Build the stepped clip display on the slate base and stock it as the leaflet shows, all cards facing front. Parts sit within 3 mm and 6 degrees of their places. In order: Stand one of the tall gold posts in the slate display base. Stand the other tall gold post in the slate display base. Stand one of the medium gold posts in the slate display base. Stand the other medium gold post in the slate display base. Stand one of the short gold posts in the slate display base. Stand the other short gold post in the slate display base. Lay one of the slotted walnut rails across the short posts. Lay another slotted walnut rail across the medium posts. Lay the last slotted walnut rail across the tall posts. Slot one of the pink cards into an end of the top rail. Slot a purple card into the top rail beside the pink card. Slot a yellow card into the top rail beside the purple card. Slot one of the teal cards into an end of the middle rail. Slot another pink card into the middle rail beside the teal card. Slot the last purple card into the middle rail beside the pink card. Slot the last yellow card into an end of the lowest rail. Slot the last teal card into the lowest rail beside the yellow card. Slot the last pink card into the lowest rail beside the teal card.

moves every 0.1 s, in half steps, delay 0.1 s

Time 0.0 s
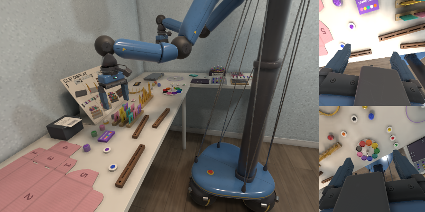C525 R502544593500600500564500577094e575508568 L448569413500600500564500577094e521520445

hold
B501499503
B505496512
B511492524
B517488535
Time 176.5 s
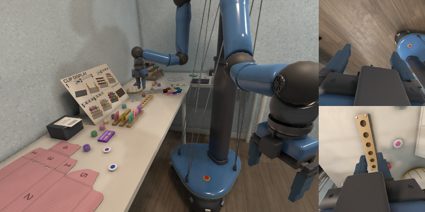C525 R462589516500600501406500533026e533548550 L559583322500600500466500594094e568534401

R486508396498498501500
R486508396
R485508394
R485508394
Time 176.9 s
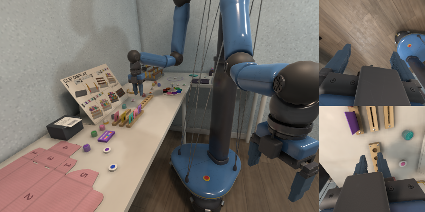C525 R459592493500600500405500532026e523547542 L559583322500600500466500594094e568534401

R484508397
R485508401500498500500
R488508408500498500503
R490512431
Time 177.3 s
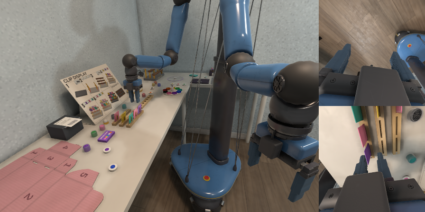C525 R456594471500600501405500532026e514543529 L559583322500600500466500594094e568534401

R494516457
R497512480
hold
hold
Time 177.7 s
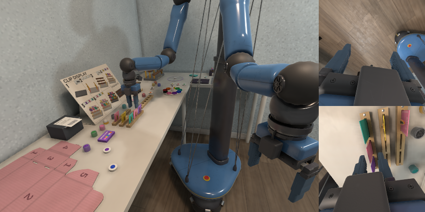C525 R455597462500600501405500532029e509539521 L559583322500600500466500594094e568534401

hold
hold
hold
R502514499
R502526499
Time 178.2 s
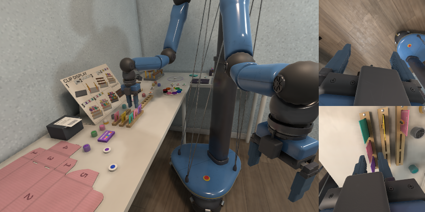C525 R455596462500600500405500532029e509539521 L559583322500600500466500594094e568534401

R502528499
R500522500
R500512500
hold
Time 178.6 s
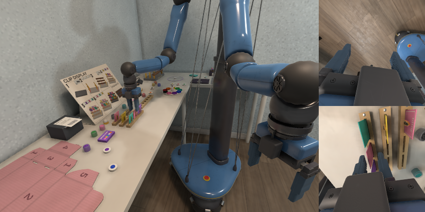C525 R456602462500600501405500532029e509539521 L559583322500600500466500594094e568534401

hold
R501500502498500501471
hold
R500500500
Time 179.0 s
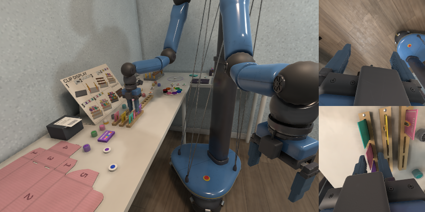C525 R456603462500600500405500532029e509539521 L559583322500600500466500594094e568534401

hold
hold
hold
hold
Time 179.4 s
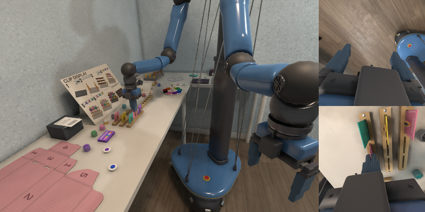C525 R456603462500600500405500532001e509539522 L559583322500600500466500594094e568534401

hold
R501468502
R501434502
R500412500
R499402503498500501500
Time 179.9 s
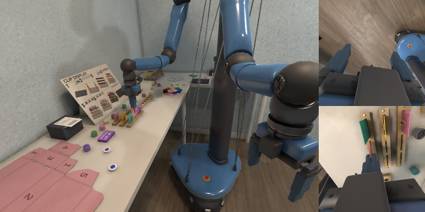C525 R456595462499600500405500532001e510540522 L559583322500600500466500594094e568534401

R499402520492500507500
R501416542486500514500
R507446573488500513500
R509476595492500512500
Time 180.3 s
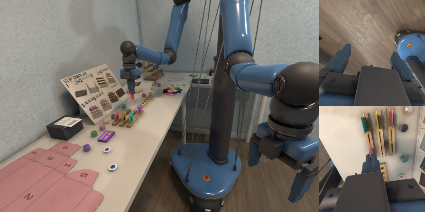C525 R455575467494600493405496532001e512542526 L559583322500600500466500594094e568534401

R508494604497502508500
R509500606501502504500
R508502604500502506500
R506504605500502511500
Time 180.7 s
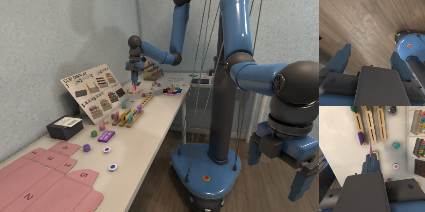C525 R457572489487599490406492533001e522547540 L559583322500600500466500594094e568534401

R509502606502502510500
R510500608504502505500
R510502608505502502500
R510504608508502503500
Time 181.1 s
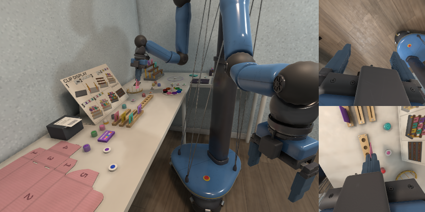C525 R459572512481598490407486534001e534548550 L559583322500600500466500594094e568534401

R509502606510502503500
R510502608509502501500
R512502609509502495500
R512502609511502489500
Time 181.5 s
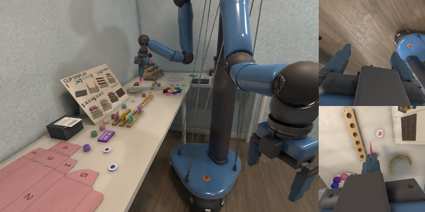C525 R461572535480598495408483535001e544548552 L559583322500600500466500594094e568534401

R510502608510502494500
R510504608509502496500
R510502610508502499500
R510500610508502499500
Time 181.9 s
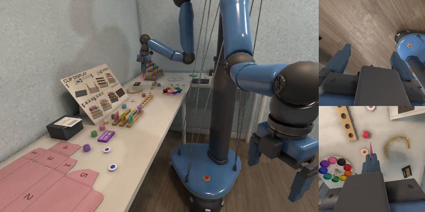C525 R463573559484599501408485535001e545548550 L559583322500600500466500594094e568534401

R510502610507502497500
R510502608507502497500
R510502608507502497500
R510502610507502497500
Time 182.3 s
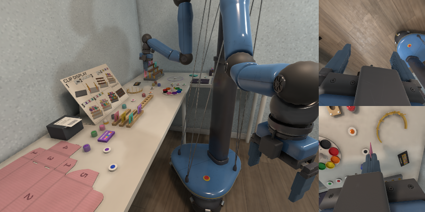C525 R466573583485599506408484535001e540548549 L559583322500600500466500594094e568534401

R510502610505502496500
R510502608505502496500
R510502608
R510500610506502498500
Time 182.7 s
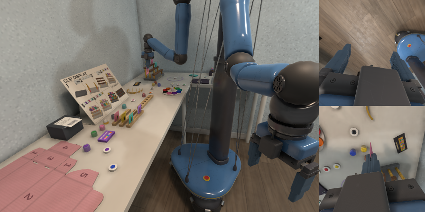C525 R468573606488599509408485536001e531548555 L559583322500600500466500594094e568534401

R510500610505502496500
R510500608
R511500607500502494500
R511502607495502491500
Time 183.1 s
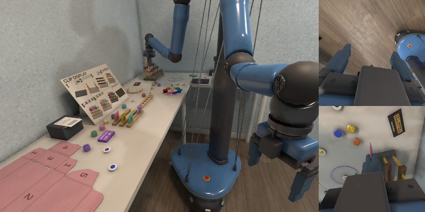C525 R470574629490599511408486537001e523546566 L559583322500600500466500594094e568534401

R511502605492500490500
R513500605490500491500
R513500605490502491500
R512500603491502493500
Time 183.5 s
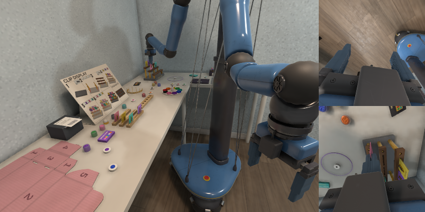C525 R473574653496600505408495538001e515539585 L559583322500600500466500594094e568534401

R511498601
R509500595
R507506573500502500500
R503512546
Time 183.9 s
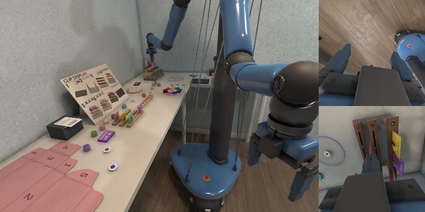C525 R475574675500600500408500539001e510527603 L559583322500600500466500594094e568534401

R500510522
R500502506
hold
hold
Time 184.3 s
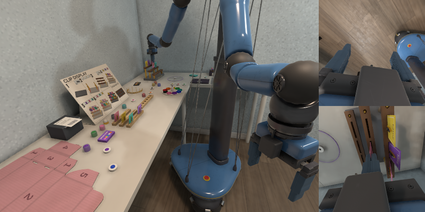C525 R476576681500600499408500540001e509523609 L559583322500600500466500594094e568534401

hold
R498504501
R498510501
R500512500
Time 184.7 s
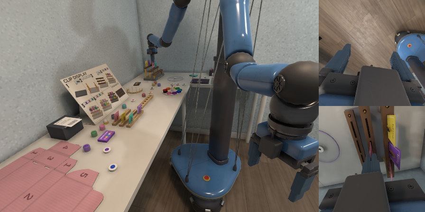C525 R476577681500600500408500540001e509523608 L559583322500600500466500594094e568534401

R500510500
R500510500
R500510500
R500510500
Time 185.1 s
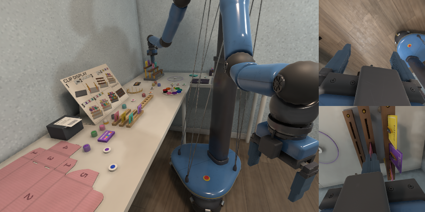C525 R476579681500600500408500540001e509523608 L559583322500600500466500594094e568534401

R500510500500500500510
R500506500500500500507
hold
hold
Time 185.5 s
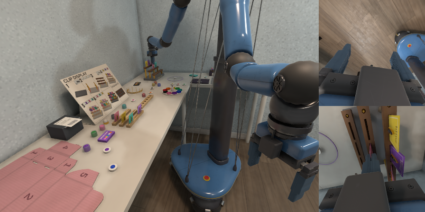C525 R476581681500600500408500540001e509523608 L559583322500600500466500594094e568534401

hold
hold
hold
hold
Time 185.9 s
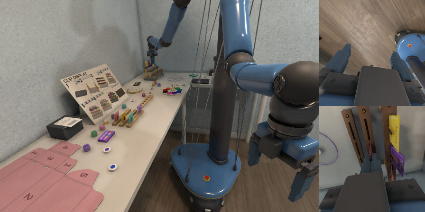C525 R476581681500600500408500540005e509523608 L559583322500600500466500594094e568534401

R494500502
R491500504
R491498504
R494498502
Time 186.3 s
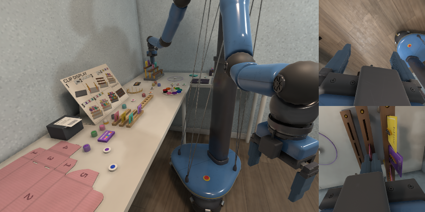C525 R475581681500600500408500540005e509522609 L559583322500600500466500594094e568534401

hold
R500500500
R504500499
R507500497
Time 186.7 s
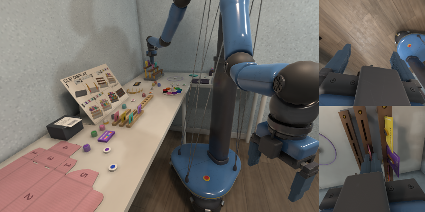C525 R474581682500600500408500540005e508521609 L559583322500600500466500594094e568534401

R509500496
R507500497
R504498499
R504500499
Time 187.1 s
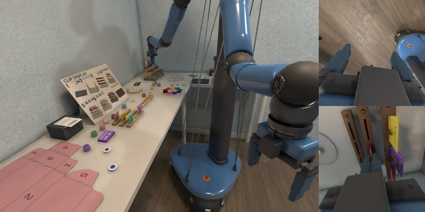C525 R475581681500600500408500540005e509523609 L559583322500600500466500594094e568534401

R502500499
R502494499500500500515
R500468494
R498448484
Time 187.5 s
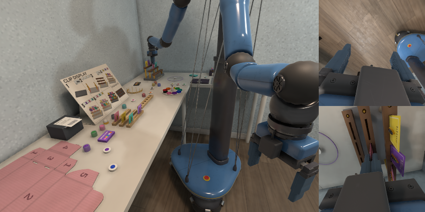C525 R476581681500600500408500540005e510523608 L559583322500600500466500594094e568534401

R495462448
R493492410500498500511
R491508394
R490510392500498500500
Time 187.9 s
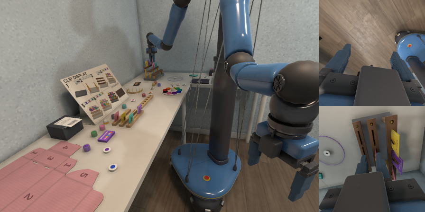C525 R475574670499600500408499539021e511530600 L559583322500600500466500594094e568534401

R490512392503498503500
R489514395507498506500
R490514397509498507500
R489512395509500507500
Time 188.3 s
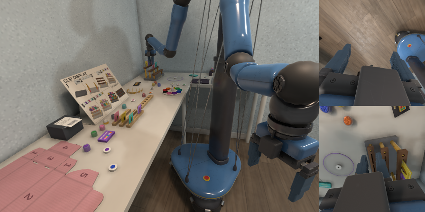C525 R473576646497600504407496538021e516541580 L559583322500600500466500594094e568534401

R490512392504500505500
R491512394499498503500
R489512395497498503500
R489514395496498501503
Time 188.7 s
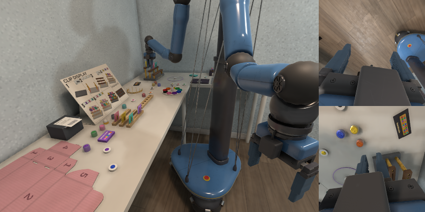C525 R471578623493599508407491537021e525547562 L559583322500600500466500594094e568534401

R493514393492498497500
R493512393491498493500
R492512391492498497500
R490512392
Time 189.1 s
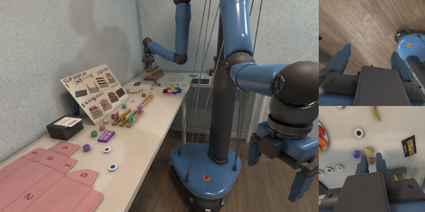C525 R469581599495600505407494536021e533548553 L559583322500600500466500594094e568534401

R491512394
R491512394496500500500
R489512393496498500500
R489512393496498500500
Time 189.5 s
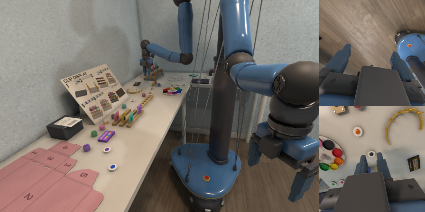C525 R468583575495600503407495535024e542548549 L559583322500600500466500594094e568534401

R491514394496498495500
R493514393496498491500
R490512392
R489512393
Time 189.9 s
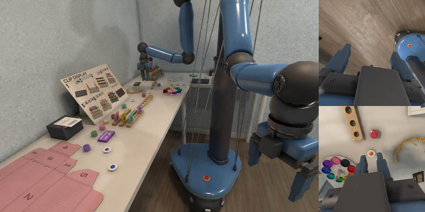C525 R466586552499600501406499534024e544548551 L559583322500600500466500594094e568534401

R489512393
R490510392497498499500
R490512392
R489512393498498501503
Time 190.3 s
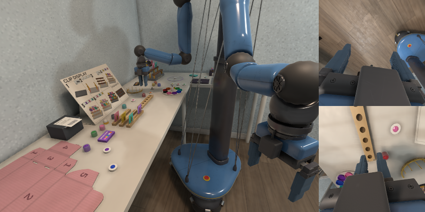C525 R464589528500600501406500533024e538548552 L559583322500600500466500594094e568534401

R489512393
R488510391
R488510391
R489512393497498499500
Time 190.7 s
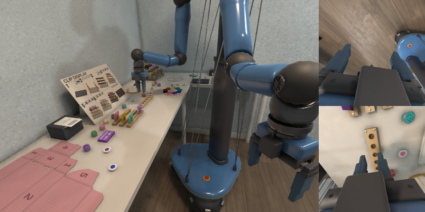C525 R463591505500600501405499533027e529548546 L559583322500600500466500594094e568534401

R489510395
R490510401
R492514424
R495518453
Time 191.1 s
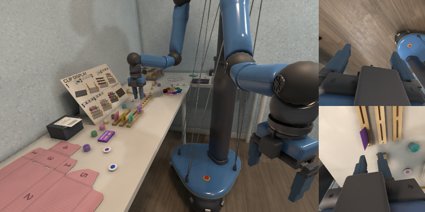C525 R461594482500600500405500532027e519546535 L559583322500600500466500594094e568534401

R498512477
hold
hold
hold
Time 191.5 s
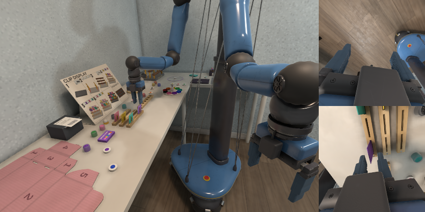C525 R460596476500600500405500532027e517544532 L559583322500600500466500594094e568534401

R498514501
R498526501
R500528500
R500522500
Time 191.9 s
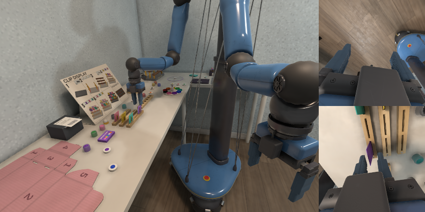C525 R460599476500600500405500532027e517544532 L559583322500600500466500594094e568534401

R501512502
hold
R500500500
R500500500500500500473
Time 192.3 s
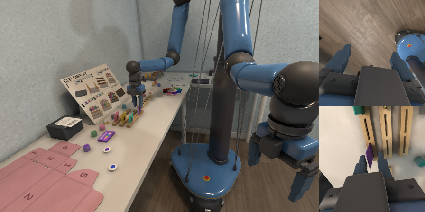C525 R460602476500600500405500532027e517544532 L559583322500600500466500594094e568534401

hold
R500500500
hold
hold
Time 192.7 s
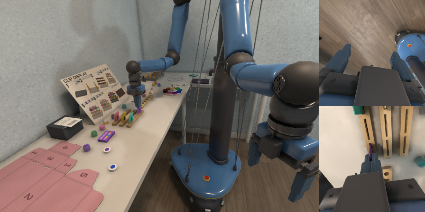C525 R460603476500600500405500532001e517544532 L559583322500600500466500594094e568534401

hold
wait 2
R501468502
R501438508
R502430533
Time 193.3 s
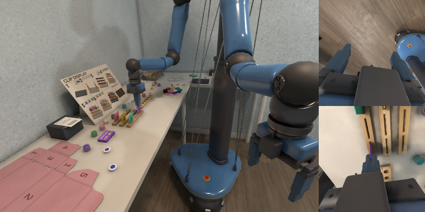C525 R460598476500600500405500532001e517544532 L559583322500600500466500594094e568534401

R504434561
R503444580498500505500
R503456591495502508500
R503464597494502511500
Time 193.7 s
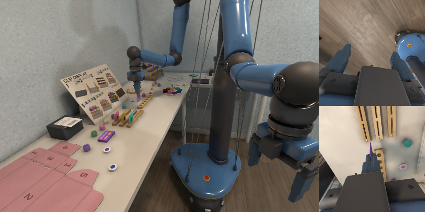C525 R460584490497600498405498532001e521546538 L559583322500600500466500594094e568534401

R504470599495502510500
R505478601498502507500
R506486603501502504500
R506492605505500502500
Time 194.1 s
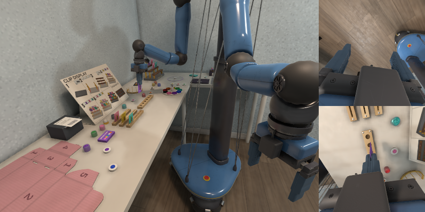C525 R461578511491599494406493533001e531548548 L559583322500600500466500594094e568534401

R506498605505500502500
R507500607504502500500
R505500607504502500500
R504500606507502502500
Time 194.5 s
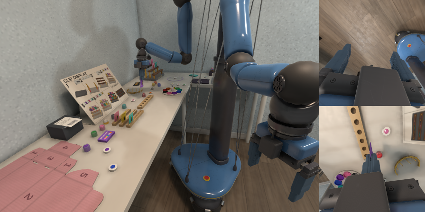C525 R462577534490599497406492534001e540548552 L559583322500600500466500594094e568534401

R507502607
R507502607506502500500
R507502607506502500500
R504500606506502500500
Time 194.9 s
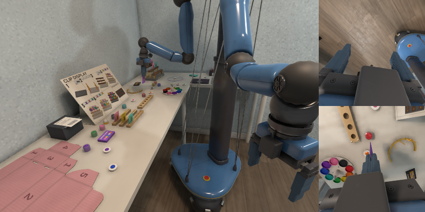C525 R464578557489599500407490535001e544548550 L559583322500600500466500594094e568534401

R505500607506502500500
R507502607506502498500
R507502607506502498500
R507500607506502498500
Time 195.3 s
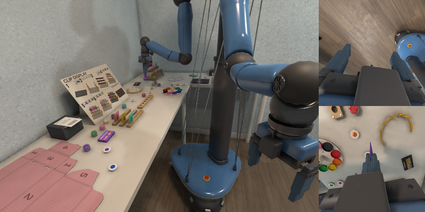C525 R465578580490599503407490535001e540548549 L559583322500600500466500594094e568534401

R504498606506502498500
R505498607
R507500607504502499500
R507498607504502499500
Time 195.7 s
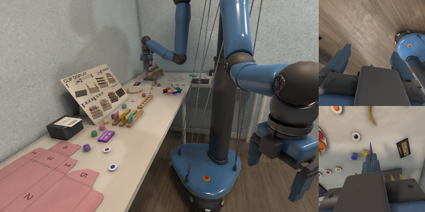C525 R466577603491599505407490536001e531548554 L559583322500600500466500594094e568534401

R507498607503502497500
R507496607503502497500
R506496605
R508496604499502496500
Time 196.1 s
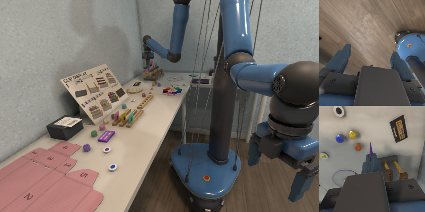C525 R467577627493600507408491537001e523546565 L559583322500600500466500594094e568534401

R507494602495502491500
R507492602492502490500
R509492600490500491500
R508492598494500496500
